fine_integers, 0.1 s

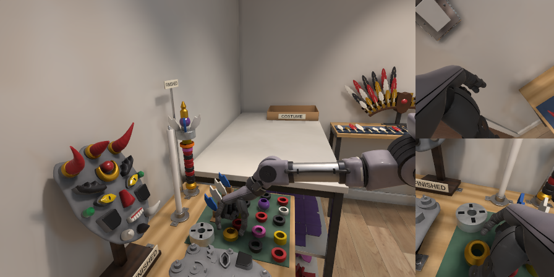R 463 -278 28, 4 42 -91, 98 -21 -6, 36, tips 15 12 124, 24 81 126, 5 44 74, -11 40 66, -27 37 60. L 592 425 282, 0 0 -100, -100 0 0, 96, tips 15 12 123, 26 -105 124, 5 -106 125, -16 -106 122, -40 -102 103. Base. Camera 307 264 500, 35 -89 -30, -94 -34 -6
46261,-27786,2812,-21874,-17395,-4279,3566,1521,1185,12425,2360,8129,12552,500,4375,7424,-1134,4050,6613,-2701,3746,5954,59225,42450,28199,-22215,22214,3,9600,1502,1196,12309,2592,-10540,12445,500,-10617,12530,-1612,-10637,12167,-3972,-10202,10319,0,0,0

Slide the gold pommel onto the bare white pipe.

46172,-27600,1830,-21883,-17413,-4278,3102,1521,1384,12424,2360,7624,12552,500,4371,7355,-1126,4067,6625,-2706,3717,5980,59235,42449,28209,-22215,22214,0,9600,1500,1194,12310,2591,-10540,12445,500,-10616,12531,-1612,-10637,12167,-3972,-10201,10319,2,-16,0
